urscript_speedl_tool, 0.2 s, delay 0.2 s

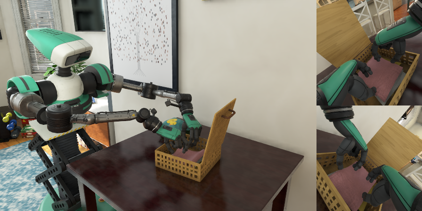R 71 536 972, 24 97 -2, 95 -24 -22, 36, tips 15 21 124, 23 72 126, 7 73 125, -10 40 66, -21 39 59. L 122 541 1052, -17 97 -16, -50 5 87, 36, tips 15 -21 124, 24 -72 126, 6 -73 125, -10 -41 65, -21 -39 59. Camera 1352, -1 32 95, 100 3 0

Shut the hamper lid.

speedl(in_tool([0.000, -0.003, -0.001, 0.00, 0.00, 0.00]), a=5) # right
rq_move(158) # right
set_thumb([0.000, 0.000, 0.000]) # right
set_index([0.000, 0.000, 0.000]) # right
set_middle([0.000, 0.000, 0.000]) # right
set_ring([0.000, 0.000, 0.000]) # right
set_little([0.000, 0.000, 0.000]) # right
speedl(in_tool([0.002, 0.002, -0.003, 0.00, 0.00, 0.00]), a=5) # left
rq_move(157) # left
set_thumb([0.000, 0.000, 0.000]) # left
set_index([0.000, 0.000, 0.000]) # left
set_middle([0.000, 0.000, 0.000]) # left
set_ring([0.000, 0.000, 0.000]) # left
set_little([0.000, 0.000, 0.000]) # left
